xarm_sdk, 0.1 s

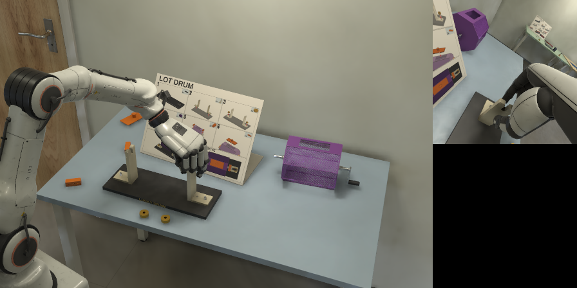R 645 -104 129, 3 -7 -100, 14 -99 7, 17, tips 21 39 176, 22 93 178, 9 62 99, -14 58 88, -31 56 80. Base. Camera -356 -853 1116, 68 45 -58, 56 -83 1
arm.set_servo_cartesian([644.6, -104.5, 129.3, 176.0, -1.3, 8.1])
arm.set_gripper_position(107)
arm.move_thumb(21.2, 38.9, 176.5)
arm.move_index(21.6, 93.1, 178.1)
arm.move_middle(9.3, 61.6, 99.4)
arm.move_ring(-14.3, 57.6, 88.2)
arm.move_little(-30.9, 56.1, 79.7)
base.move(0.0, 0.0, 0.0)

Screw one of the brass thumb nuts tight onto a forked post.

arm.set_servo_cartesian([634.7, -104.3, 147.4, 175.9, -1.8, 8.1])
arm.set_gripper_position(171)
arm.move_thumb(21.2, 29.9, 176.5)
arm.move_index(21.6, 102.1, 178.1)
arm.move_middle(9.3, 61.6, 102.3)
arm.move_ring(-14.3, 57.6, 91.2)
arm.move_little(-29.9, 56.2, 81.7)
base.move(0.1, -0.2, 0.0)
